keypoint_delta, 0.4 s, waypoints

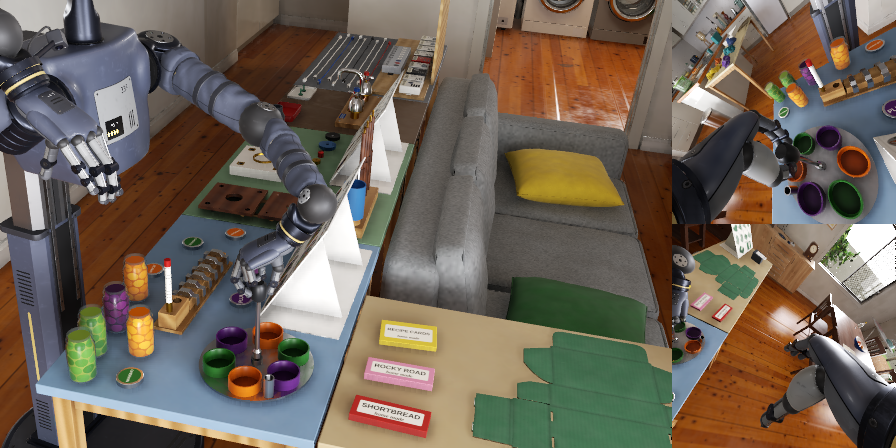R -331 497 1004, 0 100 0, 93 0 -36, 96, tips 15 -12 123, 21 106 124, 4 106 125, -13 107 122, -28 104 102. L -96 846 1282, 0 100 0, 99 0 11, 25, tips 14 -24 124, 24 -64 126, 7 -65 126, -10 -43 56, -22 -42 51. Base. Camera 1034, 3 48 88, 100 -7 0

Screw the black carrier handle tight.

R501500501 L501500500501500525502501475t500505500i500495500m500496500r500501500l501501500 B500500500
